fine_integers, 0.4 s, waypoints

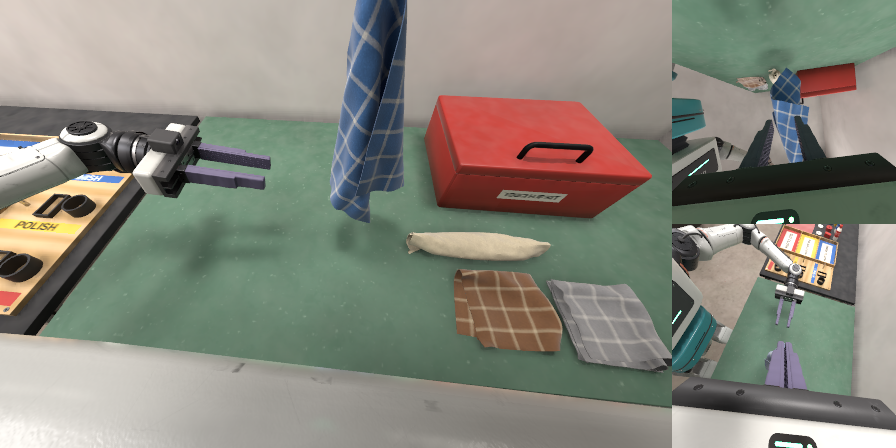R 460 -5 1246, -5 57 -82, 99 15 4, 2. L 440 169 988, 7 -98 -18, 100 7 0, 39. Base. Head 6 54. Camera 142 7 1268, 58 6 -81, 10 -99 0
45970,-528,124553,-17129,-20153,-5885,190,44032,16912,98761,12808,13760,-10692,3942,0,0,0,1008,9494

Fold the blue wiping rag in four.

46143,-756,124636,-16755,-21907,-4744,0,44043,16935,98748,12805,13759,-10696,3942,1,-5,-2,1012,9488
